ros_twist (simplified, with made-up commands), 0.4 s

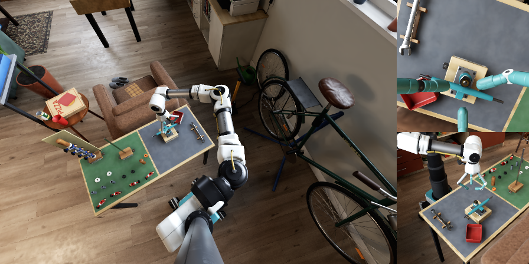R 561 -194 197, -4 -3 -100, 32 95 -4, 43, tips 0 -27 168, 25 14 170, -24 14 170. Camera 28 -47 1217, 32 -26 -91, -63 -78 0

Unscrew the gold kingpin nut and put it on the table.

twist: {linear: {x: 0.010, y: 0.005, z: 0.002}, angular: {x: 0.02, y: -0.02, z: -0.06}}
gripper: {position: 0.028}
thumb: {thumb_x: 0.000, thumb_y: 0.015, thumb_z: -0.005}
index: {index_x: -0.015, index_y: -0.007, index_z: -0.005}
middle: {middle_x: 0.014, middle_y: -0.007, middle_z: -0.005}
